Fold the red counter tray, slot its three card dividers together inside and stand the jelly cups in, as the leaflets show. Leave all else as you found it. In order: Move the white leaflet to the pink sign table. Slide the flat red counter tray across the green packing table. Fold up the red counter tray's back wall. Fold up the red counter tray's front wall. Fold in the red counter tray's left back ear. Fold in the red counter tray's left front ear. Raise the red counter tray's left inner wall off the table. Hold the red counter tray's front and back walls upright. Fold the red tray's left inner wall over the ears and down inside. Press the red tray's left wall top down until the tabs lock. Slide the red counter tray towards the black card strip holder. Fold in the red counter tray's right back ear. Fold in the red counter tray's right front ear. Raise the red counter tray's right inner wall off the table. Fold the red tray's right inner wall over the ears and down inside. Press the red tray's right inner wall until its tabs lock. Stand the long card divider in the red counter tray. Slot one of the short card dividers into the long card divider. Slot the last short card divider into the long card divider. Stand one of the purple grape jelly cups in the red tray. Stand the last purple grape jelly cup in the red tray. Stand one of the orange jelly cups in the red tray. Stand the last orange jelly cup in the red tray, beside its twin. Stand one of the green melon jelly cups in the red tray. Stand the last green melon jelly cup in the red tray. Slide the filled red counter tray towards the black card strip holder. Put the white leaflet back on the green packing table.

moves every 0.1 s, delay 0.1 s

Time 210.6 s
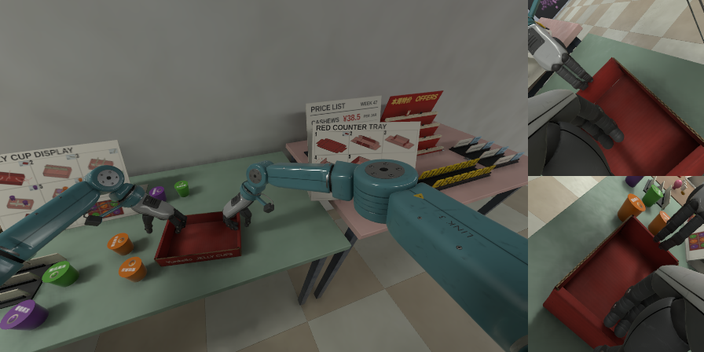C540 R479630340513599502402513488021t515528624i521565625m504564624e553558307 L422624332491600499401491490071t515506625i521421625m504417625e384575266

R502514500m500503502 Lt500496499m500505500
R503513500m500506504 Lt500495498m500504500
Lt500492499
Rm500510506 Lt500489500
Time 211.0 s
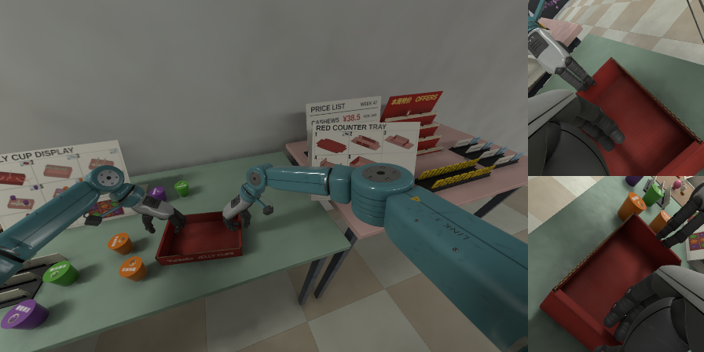C540 R479632340512599502401513488018t515528624i521565625m505558620e552559307 L422624332491600499401491490057t515495624i521423625m504422625e384575266

Rm499512507 Lt500496500i500501500
Rm499513507 Lt501486499i500509498m500505499
Rm499515508 Lt500497500i500499500m500501500
Rm499516508 Lt500499500i500498500
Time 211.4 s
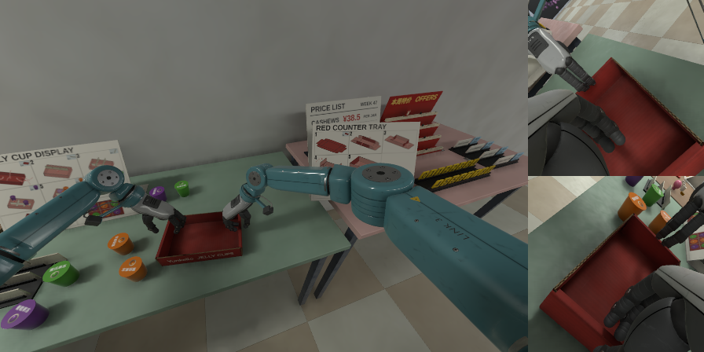C540 R479632340512599502401513488018t515528624i521565625m504559621e552559307 L422624332491600499401491490042t516484624i521428625m504425625e384575266

Rm499518509 Lt499500501i500495501
Rm499519509 Lt500498500
Rm499521509 Lm500499500
Rm499523509 L500501502
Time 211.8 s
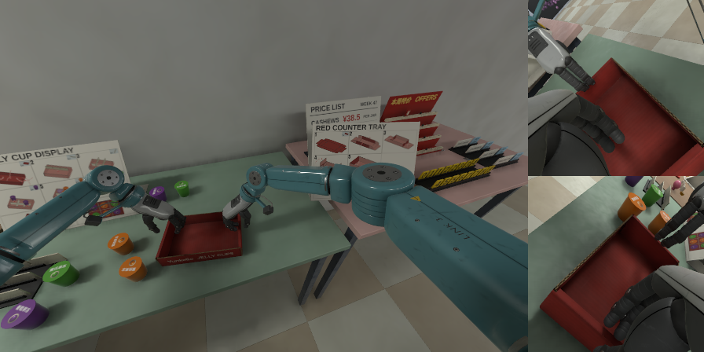C540 R479631340512599502401513488019t515528624i521565625m504560622e552559307 L422624332491600499401491490045t515483624i521423626m504424625e384575266

Rm499524509 L500501503
Rm499524509
Rm499525509 L499501502
Rm500494498
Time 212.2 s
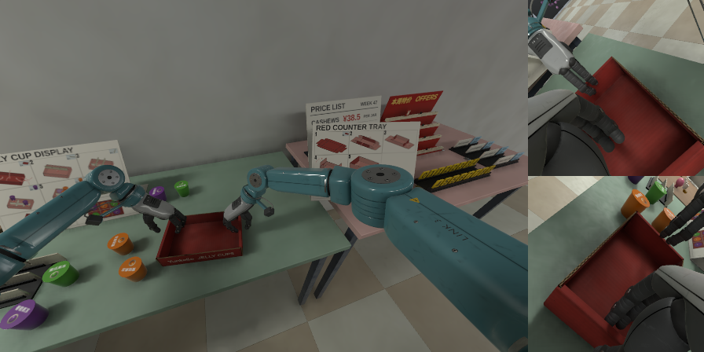C540 R480634339513599502402514488031t515528624i521565625m504583631e552560306 L422624333491600499401491490045t515483624i521423626m504423625e385575266

Rm501484495
R500497500m501485495e500494501 L500498500
R500486500 L499488501500498500500
R500474500 L497477503500496500500
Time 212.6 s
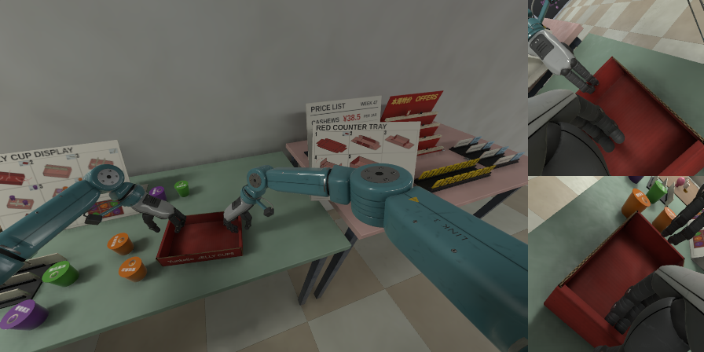C540 R480632339514599502402514488023t515528624i521565625m504567626e553558307 L422622333491600499401491489045t515483624i521423626m504423625e384574266

R500465500m500499499 L495471504500493500500
R500463500 L494474504500491500500
R500462501e507476502 L496485503
R500466501e504478502 L498495501500498500500
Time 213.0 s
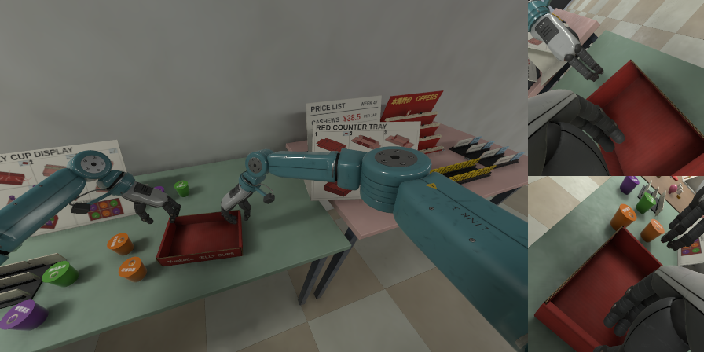C540 R480617340514599502402514488022t515528624i521565625m504566625e556549309 L420612334491600498403491479045t515483624i521423626m504423625e382570266

R501479500 L500500500
hold
R500500500
hold
hold
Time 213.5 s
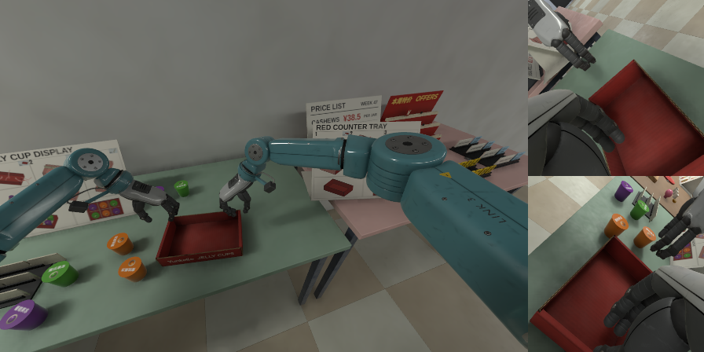C540 R480611339514599502402514488022t515528624i521565625m504566625e556545309 L420612334491600498403491479045t515483624i521423626m504423625e382570266

hold
hold
L501500499
R500500499
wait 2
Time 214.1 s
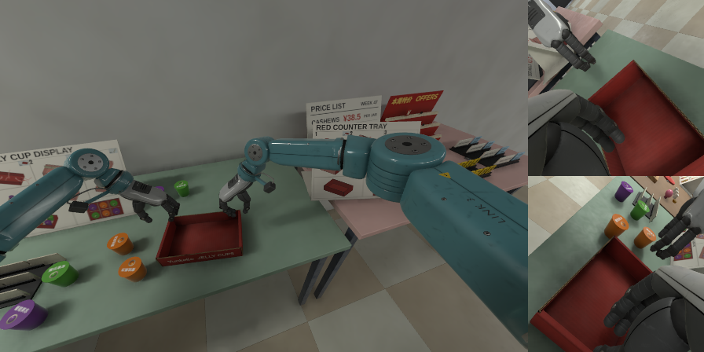C540 R480611339514599502402514488022t515528624i521565625m504566625e556545309 L420612334491600498403491479045t515483624i521423626m504423625e382570266

hold
B501501505
B504505517
B508511532
B512516547
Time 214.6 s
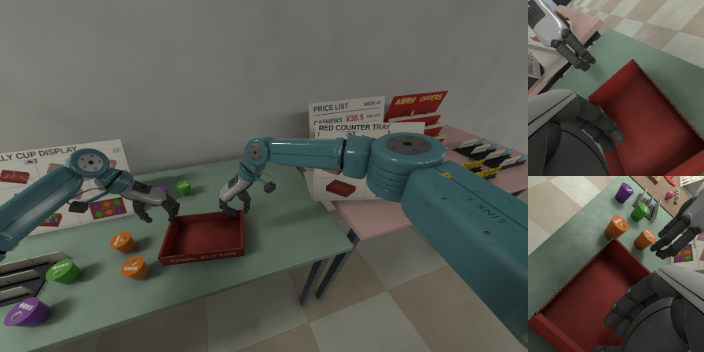C540 R479611339513599502402514488022t515528624i521565625m504566625e553545310 L420612334491600498403491479045t515483624i521423626m504423625e379570265

B515519558
B516521565
L500500500 B516522568
B516522566
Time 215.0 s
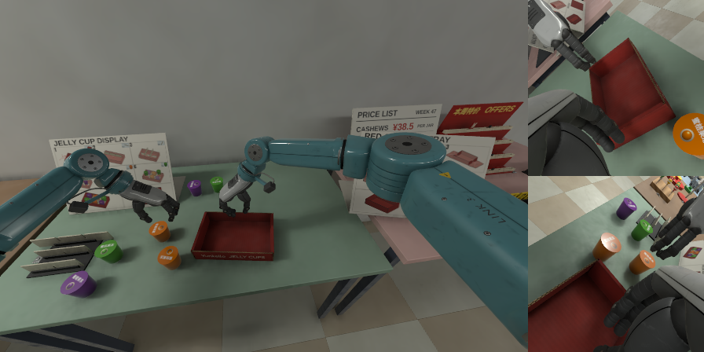C540 R480611339514599502402514488022t515528624i521565625m504566625e552545311 L420612334491600498403491479045t515483624i521423626m504423625e379570263

B515520560
B512516549
B508511536
R502499500 B505506520
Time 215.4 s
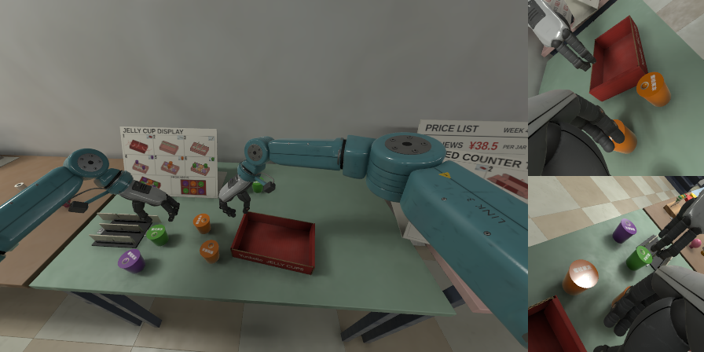C540 R480611339514599501402514488022t515528624i521565625m504566625e555545309 L420612334492600498403492479045t515483624i521423626m504423625e381570264

hold
hold
hold
hold
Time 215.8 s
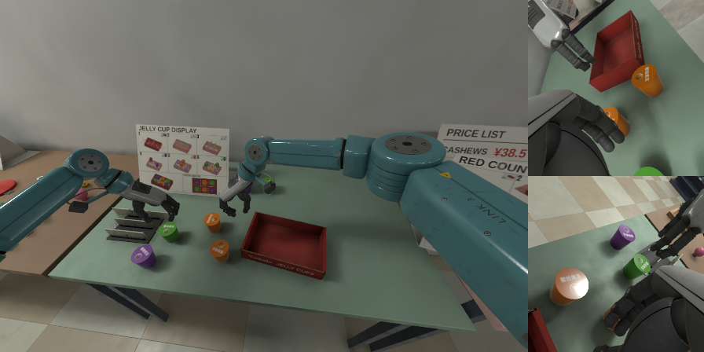C540 R480611339514599502402514488022t515528624i521565625m504566625e556545309 L420612334491600498403491479045t515483624i521423626m504423625e382570266

hold
hold
hold
R521501494500503501500t500495500i500505500m500505500 L492501505501493499500t500495500i500505500m500505500
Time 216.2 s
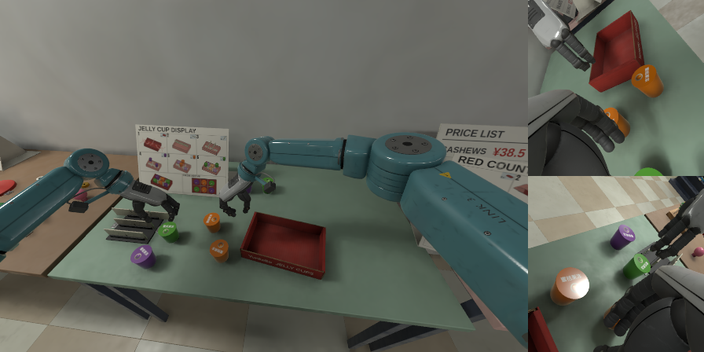C540 R480611339514599502402514488022t515528624i521565625m504566625e556545309 L420612334491600498403491479045t515483624i521423626m504423625e382570266

R542502488500505501500t500489500i500511500m500511500 L483503511502485498500
R553502486500507501500t500484500i500515500m500515500e560491493 L479503513503481498500i500506500m500505500
R553502485500507502500t500483500i500517500m500517500e556491489 L479503513503481498500t500496500i500504500m500504500
R552503485500507502500t500482500i500517500m500517500e556493484 L478505513503481497500m500501500
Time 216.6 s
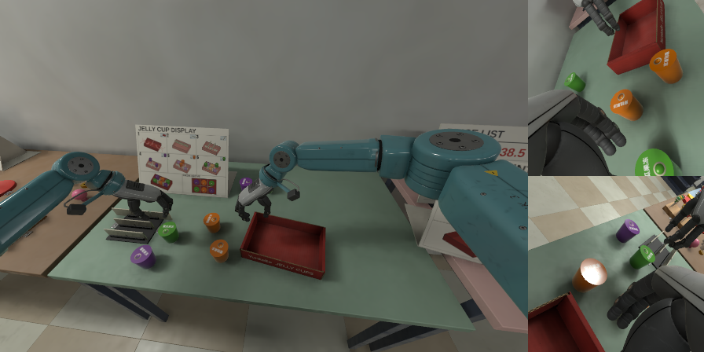C540 R499612334512599501401512497053t515513625i521581626m504581625e579542306 L412613339495600500410495456033t516478624i521430626m504429625e379571262

R552504485499507501500t500486500i500513500m500513500e552496481 L478505513503481497500t501487497i500509498m500504499
R553504485499507501500e550498477 L479504513503481498500t500499500i500501500m500501500
R553503486499507501500e548499473 L479504514503482498500i500498500
R553503486500507501500e547500468 L479505513503482498500
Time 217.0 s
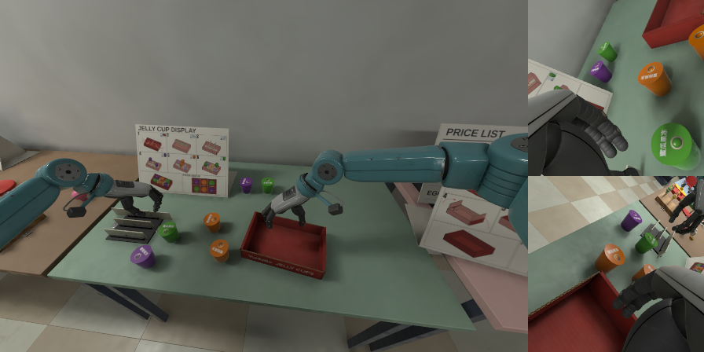C540 R518613328510600500401510506079t515500625i521594626m504594625e595541299 L405614344498600503423500436024t516472624i521434625m504431625e378571260

R552504485500506501500e545502464 L479504513503481498500
R552504485499506501500e542503461 L478504513503481498500
R553504485499507501500e537504459 L479505513503481498500
R552504486499507501500e534504456 L479505513503481498500
